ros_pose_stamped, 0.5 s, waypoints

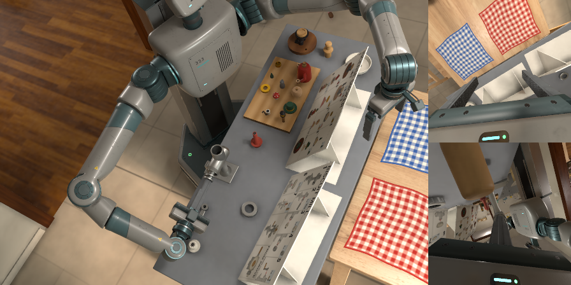R 411 -307 897, -47 87 -14, -80 -35 48, 0. L 717 194 1085, 0 0 -100, 0 -100 0, 128. Base. Camera 1057 -450 2275, -47 17 -86, 62 76 -19
right_pose: {position: {x: 0.4112, y: -0.3071, z: 0.8975}, orientation: {x: -0.527, y: 0.538, z: 0.631, w: 0.185}}
right_gripper: {position: 0.0000}
left_pose: {position: {x: 0.7172, y: 0.1936, z: 1.0855}, orientation: {x: -1.000, y: 0.000, z: 0.001, w: 0.001}}
left_gripper: {position: 0.1280}
base: {forward: 0.0000, left: 0.0000, turn_left: 0.000}

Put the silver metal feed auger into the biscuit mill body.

right_pose: {position: {x: 0.4001, y: -0.2814, z: 0.9043}, orientation: {x: -0.527, y: 0.539, z: 0.631, w: 0.185}}
right_gripper: {position: 0.0001}
left_pose: {position: {x: 0.7173, y: 0.1935, z: 1.0853}, orientation: {x: -1.000, y: 0.000, z: 0.000, w: 0.000}}
